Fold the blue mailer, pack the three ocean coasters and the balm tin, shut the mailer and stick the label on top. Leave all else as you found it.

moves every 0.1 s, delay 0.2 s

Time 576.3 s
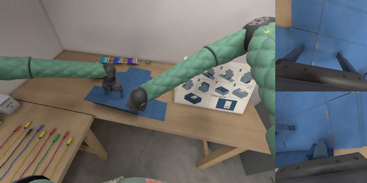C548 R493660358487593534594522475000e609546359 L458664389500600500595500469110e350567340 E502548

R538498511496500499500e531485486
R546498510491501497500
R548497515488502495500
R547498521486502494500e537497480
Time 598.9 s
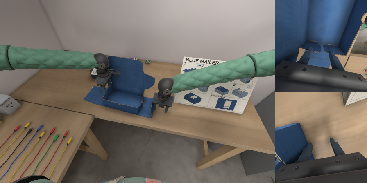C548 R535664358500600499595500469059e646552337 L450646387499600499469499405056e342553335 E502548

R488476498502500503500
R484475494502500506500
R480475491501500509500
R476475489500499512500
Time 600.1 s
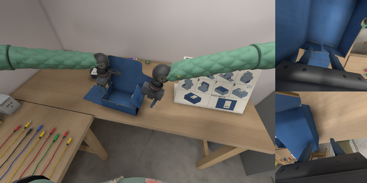C548 R507641354470595488591525466060e640552341 L450646387499600499468499405056e342553335 E502548

R486514503494499499500e481511513
R490514502492498497495e480509513
R491512502492498495500
R493512502492497494487
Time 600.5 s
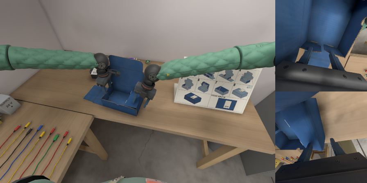C548 R500647356470593479591522465060e633556347 L450646387499600499468499405056e342553335 E502548

R498513500491497493500
R503513498491497493483
R506512498492496493500
R508510497493496494483
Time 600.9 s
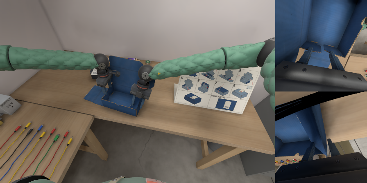C548 R498653357479592466594509466034e625560351 L450647387500600500468499405056e342554335 E502548

R511511497496498495500
R511511496
R509510497
hold
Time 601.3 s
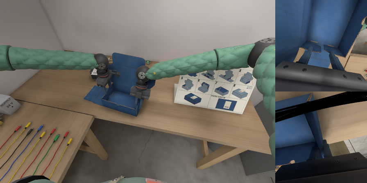C548 R500656356486590458595501469012e623562352 L451647387500600500468500405057e343554335 E502548

hold
hold
hold
hold
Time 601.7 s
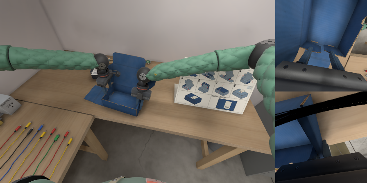C548 R501657356485590458595501469012e624562352 L451647387500600500468500405057e343554335 E502548

hold
R500510495500502499496
R495517492500504499500
R496517493e491509504
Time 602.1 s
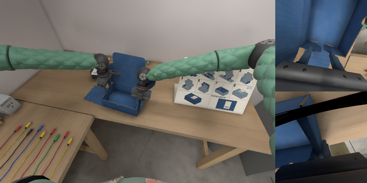C548 R501657356485590458595501469012e624562352 L451647387500600500468500405057e343554335 E502548

R498517494
R497518494499501500497
R498518494498501501504
R497520494
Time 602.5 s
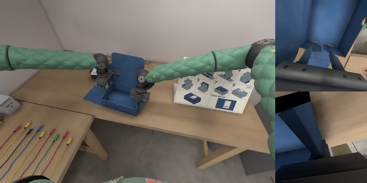C548 R499661356486591461594500466009e620562354 L450647387499600500469500405057e342554335 E502548

R497521493
R497521493
hold
R496514492
